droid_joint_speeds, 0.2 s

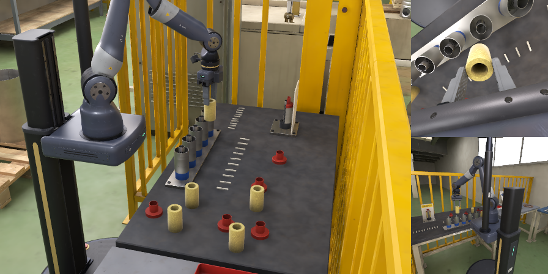R joints -31 26 98 -1 56 47, 399 204 217, 0 -1 -100, 26 97 -1, 42. Torso joints 576. Base. Camera 813 -1412 908, -23 86 -45, 97 26 0

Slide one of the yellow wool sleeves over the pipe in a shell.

[-0.54, 0.06, -0.29, 0.00, 0.23, 0.54, 0.71, 0.000, 0.000, 0.000, 0.00]
